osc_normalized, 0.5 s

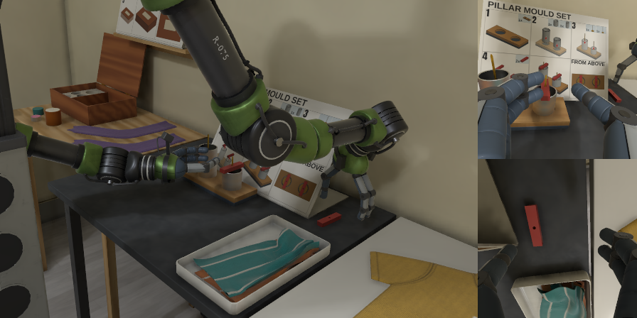R 615 -243 876, -1 0 -100, -7 -100 0, 104, tips 0 -61 145, 12 60 146, -12 60 146. L 441 59 940, 99 -13 -1, -13 -99 3, 35, tips 0 27 145, 12 -25 147, -12 -25 147. Base. Camera -279 -756 1394, 66 65 -39, 71 -70 5

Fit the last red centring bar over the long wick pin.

[0.014, -0.005, -0.058, -0.009, -0.008, -0.013, -0.66, 0.000, 0.000, 0.000, 0.000, 0.000, 0.000, 0.000, 0.000, 0.000, 0.000, 0.000, 0.000, 0.000, 0.000, 0.000, 0.44, 0.000, 0.000, 0.000, 0.000, 0.000, 0.000, 0.000, 0.000, 0.000, 0.000, 0.000, 0.000]
